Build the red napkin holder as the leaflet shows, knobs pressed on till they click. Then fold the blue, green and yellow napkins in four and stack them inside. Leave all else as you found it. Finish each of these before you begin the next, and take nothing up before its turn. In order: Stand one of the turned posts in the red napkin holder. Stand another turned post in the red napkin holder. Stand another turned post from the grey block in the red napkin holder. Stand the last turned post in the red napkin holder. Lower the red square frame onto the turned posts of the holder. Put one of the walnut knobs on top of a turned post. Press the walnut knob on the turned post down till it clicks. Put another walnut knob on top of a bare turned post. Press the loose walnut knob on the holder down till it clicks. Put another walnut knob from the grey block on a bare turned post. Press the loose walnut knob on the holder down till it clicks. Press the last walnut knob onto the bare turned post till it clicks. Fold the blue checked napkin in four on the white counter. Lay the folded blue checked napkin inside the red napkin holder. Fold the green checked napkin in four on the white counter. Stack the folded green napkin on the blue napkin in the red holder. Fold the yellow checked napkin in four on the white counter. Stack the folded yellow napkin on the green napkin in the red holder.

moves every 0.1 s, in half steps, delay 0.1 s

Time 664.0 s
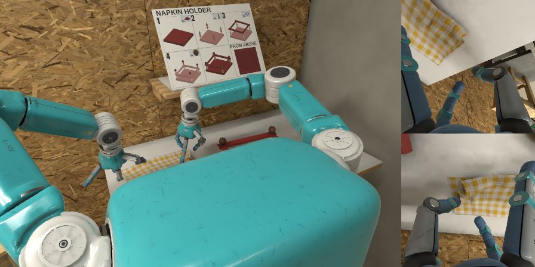C529 R483625457489597523404484521035t500476623i590500614m500524623r404500608e561562442 L424620413485593532552535422022t500518623i596500608m500482623r405500610e393534346

R494486489501492499500 L458466451506498503500
R492488488501492499500 L457468449506496500500
R492488488501492499500 L458466451504496501500
R494490489500492497500 L461468453504496501500
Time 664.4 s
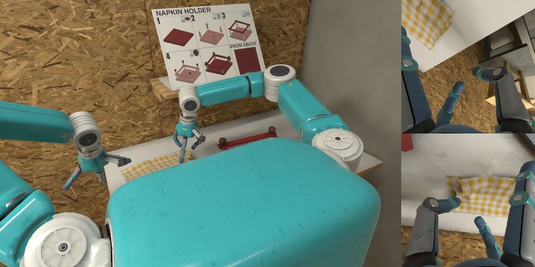C529 R481622455488596524402485515035t500476623i590500614m500524623r404500608e559560442 L415613402483592536553539425022t500518623i596500608m500482623r405500610e386533330

R495490490500492497500 L464470456504498501500
R494492492501494499500 L473476467504498501500
R495494493501496499500 L485484478
L494492489
